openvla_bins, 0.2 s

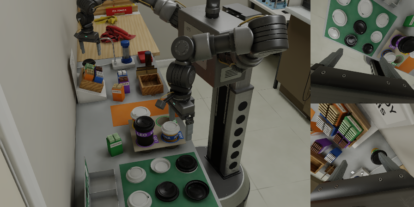R -373 -299 1769, 4 82 57, -95 -15 28, 94. L 87 81 1059, 3 82 57, -41 -51 76, 110. Base. Camera 955, -3 -82 -57

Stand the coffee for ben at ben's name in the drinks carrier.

110 119 162 128 128 128 218 128 128 128 128 128 128 255 128 128 128
